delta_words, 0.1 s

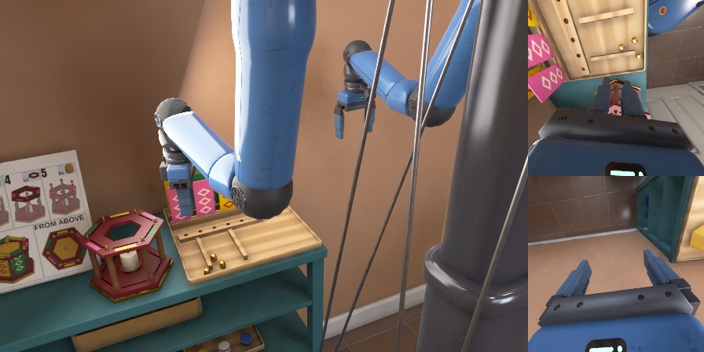R 247 446 1178, 0 100 0, -91 0 -42, 94. L -205 491 847, 0 100 0, 5 0 -100, 23. Base. Camera 1450, -2 44 90, 100 5 0

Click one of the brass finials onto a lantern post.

R right 0 L right 24 down 13 ccw 9 B500500500
